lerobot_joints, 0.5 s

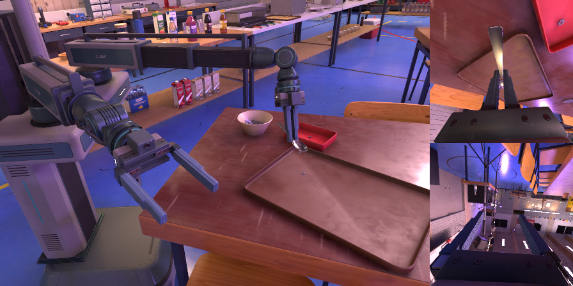R joints 49 2 11 0 -10 0, 476 -660 1007, 64 -74 -18, 76 66 0, 80. L joints -21 170 174 23 -79 -56, 751 -204 834, 3 -42 -91, 97 24 -8, 8. Torso joints 561. Camera 526 -982 1276, -1 87 -49, 100 -2 -6
{"right_j1.pos": 49.0, "right_j2.pos": 2.5, "right_j3.pos": 11.2, "right_j4.pos": -0.2, "right_j5.pos": -10.2, "right_j6.pos": 0.2, "right_grip.pos": 100, "left_j1.pos": -21.5, "left_j2.pos": 170.0, "left_j3.pos": 173.8, "left_j4.pos": 22.9, "left_j5.pos": -79.3, "left_j6.pos": -55.8, "left_grip.pos": 10, "t1.pos": 561.2}

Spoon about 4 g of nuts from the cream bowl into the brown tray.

{"right_j1.pos": 49.0, "right_j2.pos": 2.4, "right_j3.pos": 11.2, "right_j4.pos": -0.2, "right_j5.pos": -10.1, "right_j6.pos": 0.2, "right_grip.pos": 100, "left_j1.pos": -25.6, "left_j2.pos": 186.0, "left_j3.pos": 189.6, "left_j4.pos": 8.9, "left_j5.pos": -85.2, "left_j6.pos": -50.1, "left_grip.pos": 0, "t1.pos": 561.2}
